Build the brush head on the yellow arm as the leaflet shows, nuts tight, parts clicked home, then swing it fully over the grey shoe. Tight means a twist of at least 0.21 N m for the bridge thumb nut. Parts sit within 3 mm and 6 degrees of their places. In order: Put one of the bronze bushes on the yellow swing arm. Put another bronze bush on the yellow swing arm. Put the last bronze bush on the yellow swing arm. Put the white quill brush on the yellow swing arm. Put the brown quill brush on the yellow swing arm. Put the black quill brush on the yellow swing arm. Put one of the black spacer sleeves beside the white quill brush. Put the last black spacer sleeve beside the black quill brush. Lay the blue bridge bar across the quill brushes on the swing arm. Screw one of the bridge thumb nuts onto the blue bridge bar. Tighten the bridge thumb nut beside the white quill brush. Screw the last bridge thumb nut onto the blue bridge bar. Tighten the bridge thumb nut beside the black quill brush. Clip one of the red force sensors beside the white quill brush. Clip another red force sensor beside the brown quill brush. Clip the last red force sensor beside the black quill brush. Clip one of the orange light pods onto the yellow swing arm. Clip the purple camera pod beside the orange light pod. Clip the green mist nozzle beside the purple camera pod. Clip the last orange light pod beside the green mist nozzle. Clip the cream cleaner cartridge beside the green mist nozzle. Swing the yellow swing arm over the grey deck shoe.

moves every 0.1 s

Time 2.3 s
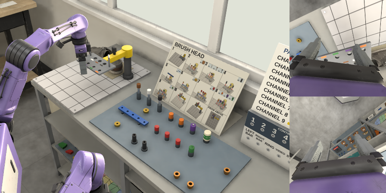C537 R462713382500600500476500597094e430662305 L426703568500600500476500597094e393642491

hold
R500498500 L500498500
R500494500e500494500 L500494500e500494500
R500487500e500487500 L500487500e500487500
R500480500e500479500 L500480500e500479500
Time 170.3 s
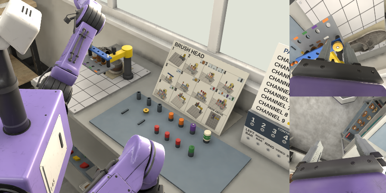C537 R496672353500600500503500600094e444621287 L430691601500600500491500600038e449622520

L500500500500432500500
L500500500499432500500e506506501
L500500500499432500500
L500500500500432500500
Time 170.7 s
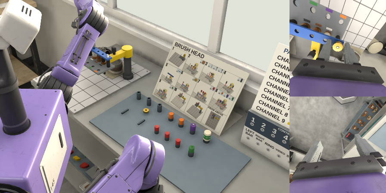C537 R496672353500600500503500600094e444620287 L430691601500600500414500552038e451624520

L500500500500431500500e505504500
L500499499500431500500
L500499499500431499500
L500500500500432499500e503504501
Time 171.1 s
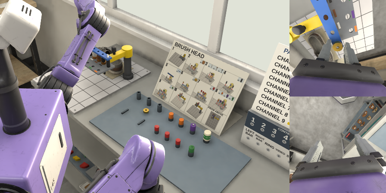C537 R496672353500600500503500600094e444620287 L430691600500600500402500481038e452625520

L500500500500432500500
L500500500500433500500
L500500500500450500500
L500500500500473500500
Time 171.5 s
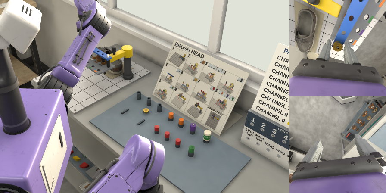C537 R496672353500600500503500600094e444620287 L430691601500600500448500415038e453626520

hold
hold
hold
L500500500500500500462
hold
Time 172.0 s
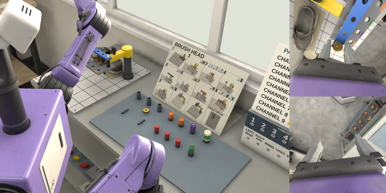C537 R496672353500600500503500600094e444620287 L430691601500600500451500413030e453626520

hold
hold
L500500500500502500500
L500500500500519500500e501502500
L500500500500541500500
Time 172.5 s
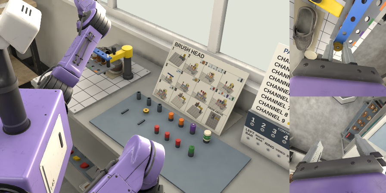C537 R496672353500600500503500600094e444620287 L430691601500600500446500416026e453627520

L500500500500559500500
L500500500500566500500e498497499
L500500500500567500500
L500500500500568500500e498497500
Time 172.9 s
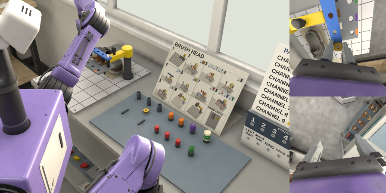C537 R496672353500600500503500600094e444620287 L430691601500600500403500476026e452626520

L500500500500568500500
L500500500500568500500e497497499
L500500500500568500500
L500500500500568500500
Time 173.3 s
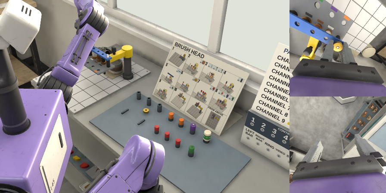C537 R496672353500600500503500600094e444621287 L430691601500600500417500555026e451624520

L500500500500568500500e496496499
L500500500500568500500
L500500500500568500500
L500500500500568500500e495495499
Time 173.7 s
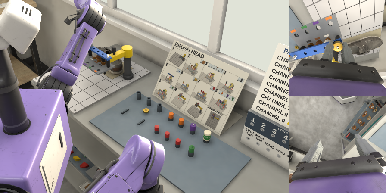C537 R496672353500600500503500600094e444620287 L430691601500600500485500599026e449623520

L500500500500568500500
L500500500500568500500
L500500499500568500500e493495499
L500500499500566500500
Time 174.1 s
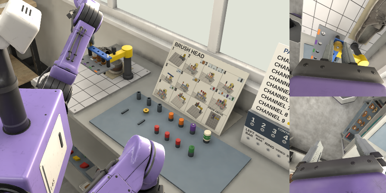C537 R496672353500600500503500600094e444620287 L430691601500600500563500578026e446621520

L500500499500549500500
L500500499500527500500
hold
hold
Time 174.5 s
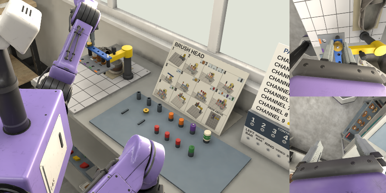C537 R496672353500600500503500600094e444621287 L430691601500600500589500545026e445620520

hold
L500500499500501500512
hold
hold
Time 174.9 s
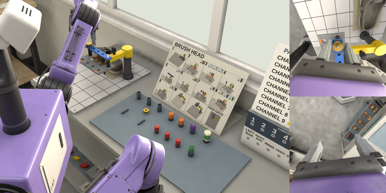C537 R496672353500600500503500600094e444621287 L430691600500600500590500544038e445620520

hold
L500499501
L501491500500498500500
L502482499500495500509
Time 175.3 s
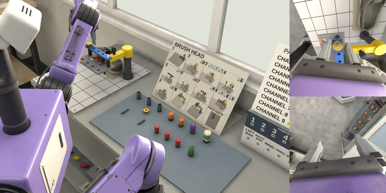C537 R496672353500600500503500600094e444621287 L430690601500600500590500544038e445619519

L510473493500489500500
L520471486500483500500
L530476479500479500500e522487478
L536484476500477500500e527489475
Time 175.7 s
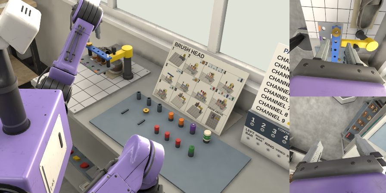C537 R496672353500600500503500600094e444620287 L437680596500600500578500562047e448615514

L540492474500477500500e528491474
L541498473499477500500e527493473
L541502473499477499500e526496474
L540505473499477499500
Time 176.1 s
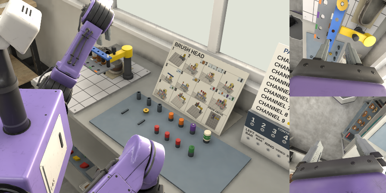C537 R496672353500600500503500600094e444620287 L451680586500600500558500582047e458612505

L540509473499477500500
L540512473499477500500
L538517475500477500500
L536522476500477500500e524508479
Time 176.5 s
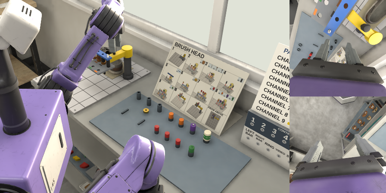C537 R496672353500600500503500600094e444620287 L465684577500600501532500595047e466613496

L533527478500477500500e523512482
L530531480499477499500e522514485
L528534481499477499500
L527536482500477499500
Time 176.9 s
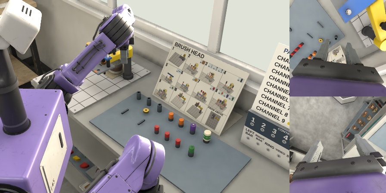C537 R496672353500600500503500600094e444620287 L476696570500600500504500600047e475617490

L527537482500478500500
L526537482500478500500
L527536482500477500500
L527536483500477500500e516520490
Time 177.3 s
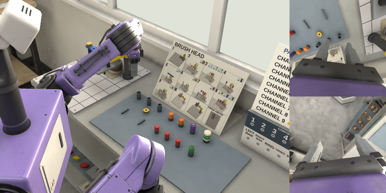C537 R496672353500600500503500600094e444620287 L486709564500600500476500597047e480623486

L526537483500477500500e516521490
L526537482500477499500e515521491
L526537482500477499500e513520492
L526537482500477499500e512520492
